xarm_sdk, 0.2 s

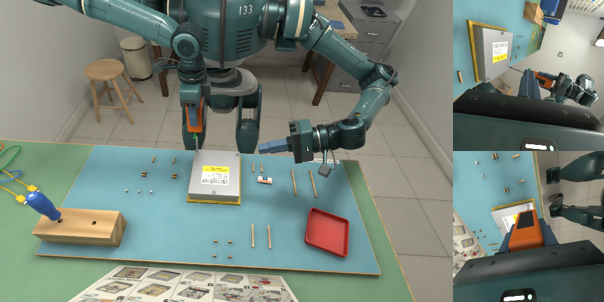R 339 -64 225, 1 -1 -100, -100 0 -1, 42. L 437 124 214, 1 -94 -33, -1 -33 94, 0. Base. Camera 827 26 662, -64 1 -77, -4 100 4
right.set_servo_cartesian([338.9, -64.3, 225.3, -179.3, -0.3, -90.2])
right.set_gripper_position(324)
left.set_servo_cartesian([437.1, 124.0, 213.9, 109.4, -0.7, 0.1])
left.set_gripper_position(0)
base.move(0.0, 0.0, 0.0)

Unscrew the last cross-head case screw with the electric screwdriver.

right.set_servo_cartesian([338.9, -65.0, 218.3, -179.5, -0.2, -90.2])
right.set_gripper_position(248)
left.set_servo_cartesian([437.8, 123.8, 213.5, 109.4, -0.6, 0.1])
left.set_gripper_position(3)
base.move(-0.2, 0.0, 0.0)
